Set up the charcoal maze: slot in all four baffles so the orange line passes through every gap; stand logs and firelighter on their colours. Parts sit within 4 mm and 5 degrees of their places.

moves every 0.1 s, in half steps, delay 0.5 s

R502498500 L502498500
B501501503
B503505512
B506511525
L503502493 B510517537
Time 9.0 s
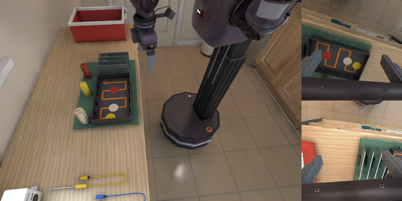C554 R484602468500600500530500405110e524516532 L496603375500600500531500405110e560522337

B513522548
B514526557
B515529564
R507498503 B517532569
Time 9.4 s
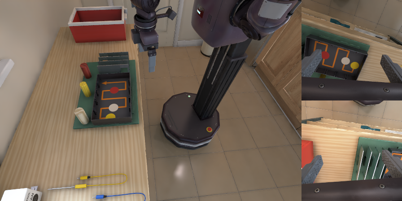C554 R483602465500600500532499405110e522516530 L497602372500600500533500406110e561522336

B518533574
B518534576
B517534574
B517533571
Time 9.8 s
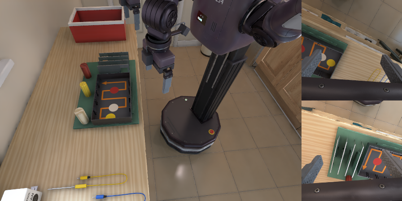C554 R478602435500600500547500412110e509516508 L507603345500600500547500412110e575522322

B516530567
B515527561
B513524553
B511519543
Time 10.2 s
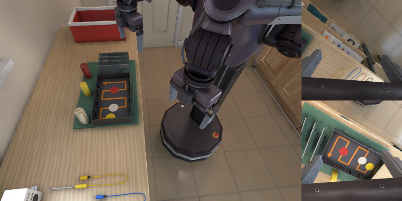C554 R481602393500600500565500424110e494516473 L530603312500600500566500425110e600522306

B508514532
B505508520
hold
hold
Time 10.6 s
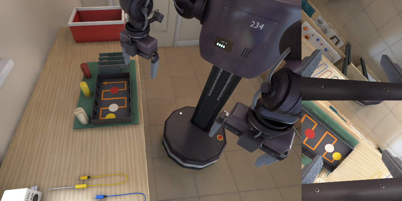C554 R492602357500600500579500439110e489516436 L556603287500600500580500439110e627522295

hold
hold
hold
hold
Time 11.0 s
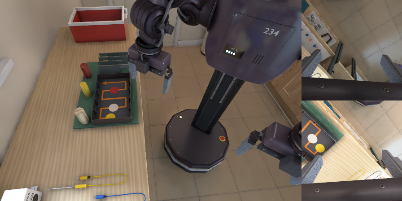C554 R499602343500600501584500446110e489516418 L568603278500600501585501447110e641522292

hold
hold
hold
R489504522500484500460
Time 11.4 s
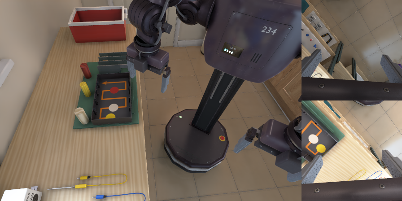C554 R498602344500600500584500446110e488516418 L567603280500600500584500446110e641522292

R476508542500466500460
R461512563500450500460
R451516576500436500500
R448520583500430502500e511518571
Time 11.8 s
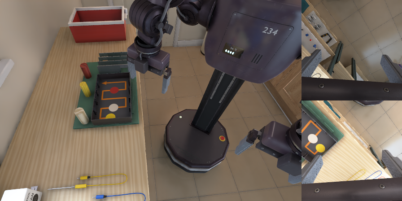C554 R498602344500600500584500446110e488516418 L567603279500600500584500446110e641522292

R448522585500430502460e531502568
R450520585500430502460e538500563
R450520585502430502460e533506558
R446522585502430502460e530510550
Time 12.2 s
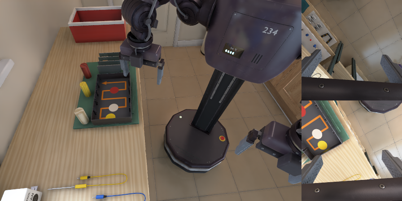C554 R492604354501600500596499473108e487519426 L567603279500600500584500446110e641522292

R446526585500430502460e533504543
R446526585500430502465e534500535
R446528585500428502500e529502528
R448530585500428502500
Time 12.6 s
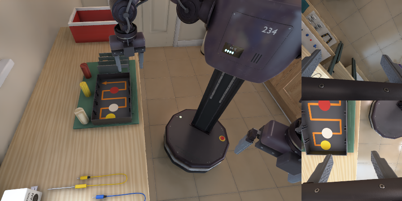C554 R480610372501600499596500527070e492523443 L567603280500600500584500446110e641522292

R448534585500430502500
R448540583500430502500
R449544579500432502500
R458550567500440502500
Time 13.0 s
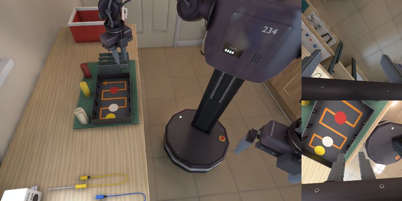C554 R468616390501600500569500572019e499524454 L567603279500600500584500446110e641522292

R468554556500452502500
R481544533500470502500
R492530515500486502500
R501516506
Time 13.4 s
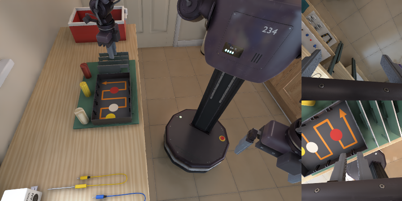C554 R456625408501600499523500597018e505523457 L567603279500600500584500446110e641522292

R504506501
R504500499
hold
hold
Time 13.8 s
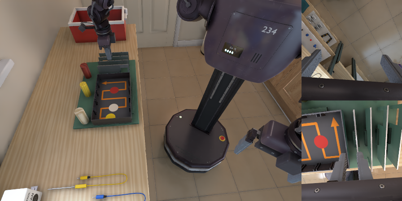C554 R449635418501600500492500600018e502524456 L567603280500600500584500446110e641522292

hold
hold
R506496501
hold
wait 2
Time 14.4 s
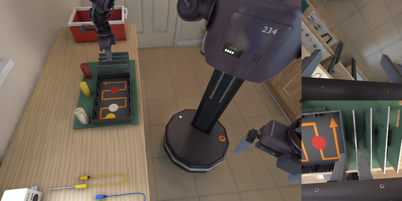C554 R449637419500600500491500600018e501525456 L567603279500600500584500446110e641522292

R504508512
R505522519500498502500
R504546516
R505566505
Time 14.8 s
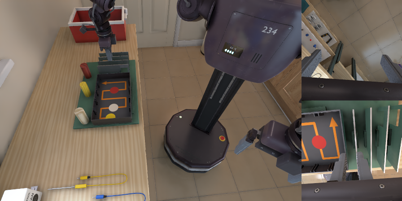C554 R450637419500600500491500600018e501525456 L567603279500600500584500446110e641522292

R502570502
R502564500 L502500500
R504546501
R504524501500500500482
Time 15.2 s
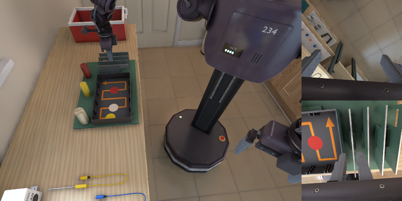C554 R450641421499600500491500600018e501525457 L567603279500600500584500446110e641522292

R504510501
R502504500
hold
hold
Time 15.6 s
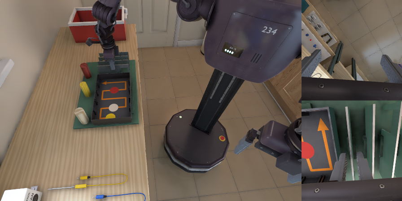C554 R450656421500600500491500600018e494533456 L567603279500600500584500446110e641522292

R502498502
hold
hold
hold
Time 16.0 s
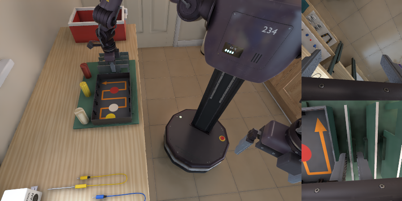C554 R450658421500600500491500600017e491535456 L567603279500600500584500446110e641522292

R504476501
R504452501
R502432500
R503424493
R505434467
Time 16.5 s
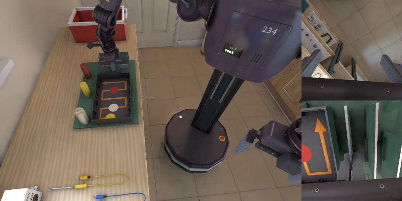C554 R450658421500600500491500600003e491535456 L567603279500600500584500446110e641522292

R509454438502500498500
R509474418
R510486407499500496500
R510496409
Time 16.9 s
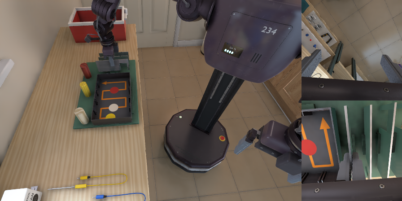C554 R450648421500600500491500600003e496530456 L567603279500600500584500446110e641522292

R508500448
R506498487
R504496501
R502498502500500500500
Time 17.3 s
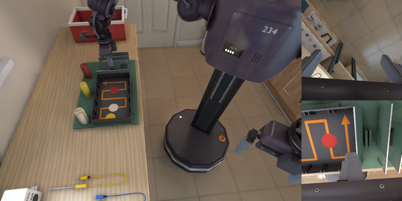C554 R452639407501600501491499600000e495528454 L567603279500600500584500446110e640522292

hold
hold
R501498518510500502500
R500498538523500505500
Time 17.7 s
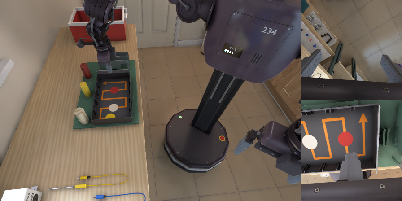C554 R452639397502600500491500600000e489533451 L567603279500600500584500446110e641522292

R499498547529500506500
R497504547529500506518
R499520543525500504500
R499534535521500503500
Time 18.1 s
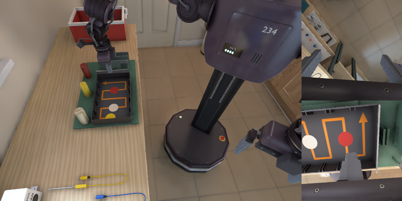C554 R452639397502600501491499600000e489533451 L567603279500600500584500446110e641522292

R501532520512500502500
R501522508
R502510502
R504504501
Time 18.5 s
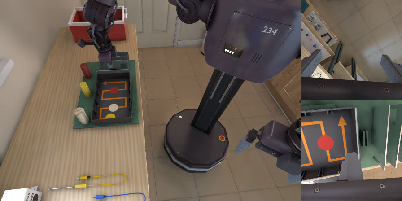C554 R451640407498597522491478597000e486532446 L567603279500600500584500446110e641522292

hold
hold
hold
R503514506
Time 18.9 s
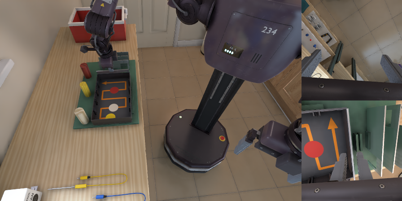C554 R451647411498595530492470595018e481535442 L567603279500600500584500446110e641522292

R502530512
R502536514
R500534512
R502524510
R503512506500498500482
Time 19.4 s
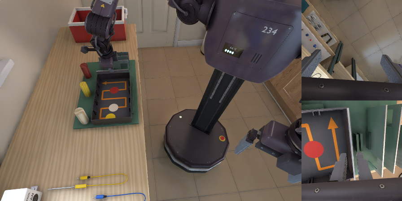C554 R451647411497595530492470595018e481536442 L567603279500600500584500446110e641522292

R505504503
hold
R502498502
hold
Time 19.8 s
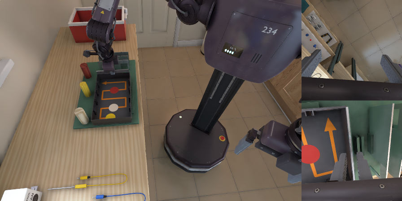C554 R451655413498595530491470595018e479540442 L567603279500600500584500446110e641522292

hold
hold
hold
hold
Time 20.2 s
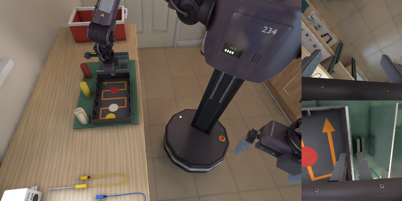C554 R451657414498595530491470595018e479541442 L567603279500600500584500446110e641522292

R502472500
R504444497
R506424485498500500500
R507420465494502499500
R510438432486502498500
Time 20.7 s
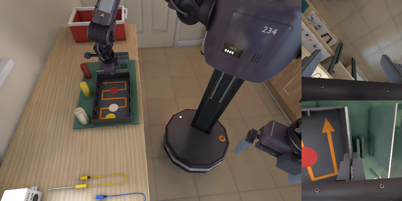C554 R450657414498595530491470595003e478541442 L567603279500600500584500446110e641522292

R511464403481500495500e491494479
R511484391479500493500e482496460
R511496387477500493500e476512463
R512506393477500495500e473522470
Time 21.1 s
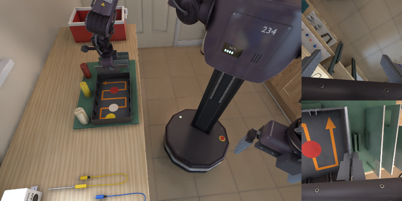C554 R451645411498596528491472595003e482535443 L567603279500600500584500446110e641522292

R512512407479502495500
R511516438485502496500
R505516467492500499500
R504510485
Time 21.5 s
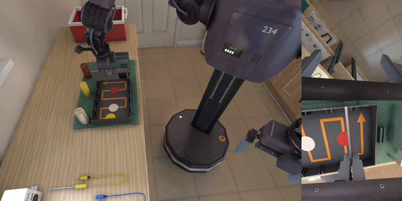C554 R453638390502599514490486599003e482532439 L567603279500600500584500446110e641522292

R503504495
R502500502
hold
hold
